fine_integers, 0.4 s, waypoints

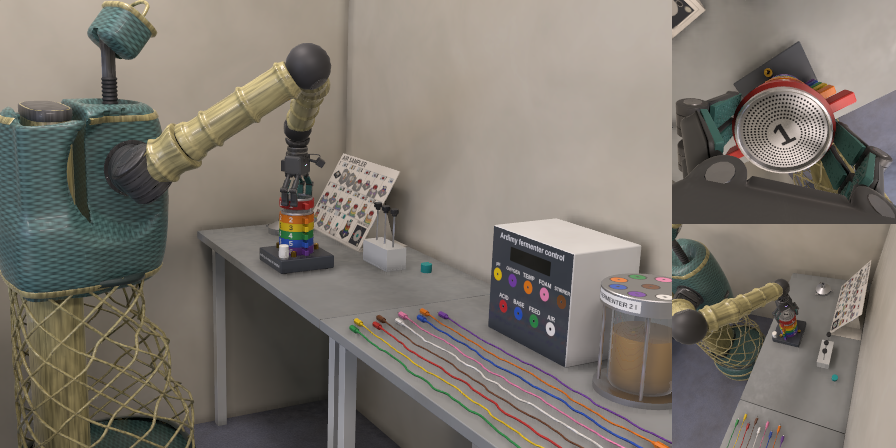R 604 -63 205, 0 0 -100, -76 -65 0, 106. Base. Camera -618 -2487 780, 48 85 -23, 87 -49 2
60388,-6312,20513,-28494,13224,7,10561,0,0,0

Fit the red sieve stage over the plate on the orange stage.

60389,-6255,18884,-28461,13195,6,9585,18,2,0
